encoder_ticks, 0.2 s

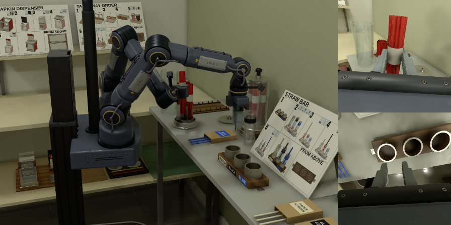R joints 18 29 12 74 -26 76 -4, 522 -359 180, 0 0 -100, 4 -100 0, 30. L joints -79 62 -28 101 -56 96 142, 378 41 220, 47 88 -5, 88 -47 4, 28. Torso joints 513. Base. Camera 14 -1926 799, 14 93 -33, 99 -15 0
2248,2376,2183,2886,1747,2918,2005,30,1146,2750,1727,3196,1416,3145,3664,28,513,0,0,2048

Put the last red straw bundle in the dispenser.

2248,2376,2183,2884,1747,2918,2005,30,1100,2718,1719,3313,1358,3088,3692,1,513,0,0,2048
